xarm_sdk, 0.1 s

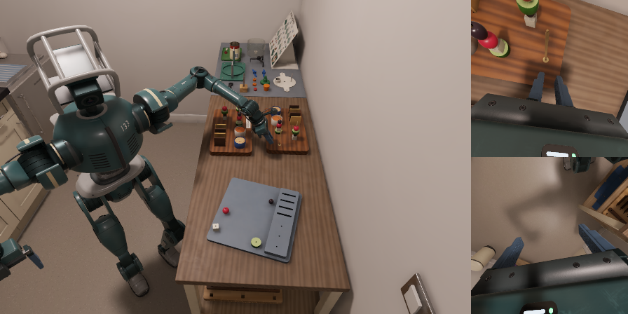R 333 -417 233, 0 0 -100, 0 100 0, 110. L 319 652 73, 37 35 -86, 68 -73 0, 22. Base. Camera 976 -233 1011, -51 50 -70, 70 72 0
right.set_servo_cartesian([333.2, -416.8, 233.0, -180.0, 0.0, -180.0])
right.set_gripper_position(850)
left.set_servo_cartesian([318.9, 652.2, 72.7, -179.9, -30.5, 43.1])
left.set_gripper_position(169)
base.move(0.0, 0.0, 0.0)

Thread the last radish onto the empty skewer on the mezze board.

right.set_servo_cartesian([333.2, -416.8, 232.9, -180.0, 0.0, -180.0])
left.set_servo_cartesian([314.6, 600.8, 79.2, -179.9, -30.1, 42.9])
base.move(-0.1, 0.1, 0.0)
